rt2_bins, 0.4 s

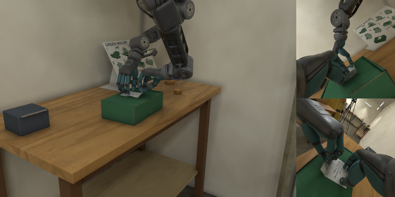R 66 14 96, -1 1 -100, 2 100 1, 28, tips 15 24 125, 21 68 125, 4 67 124, -12 69 122. L -6 14 112, 49 -4 -87, -87 7 -49, 0, tips 15 -40 124, 21 -51 126, 4 -52 124, -12 -46 121. Base. Camera -548 1004 419, 45 -84 -30, -88 -47 1

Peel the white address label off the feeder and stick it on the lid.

0 128 128 127 132 128 128 165 128 128 128 128 129 128 128 129 129 128 128 128 128 128 131 128 128 128 202 127 139 128 128 114 128 128 119 128 127 113 129 128 128 128
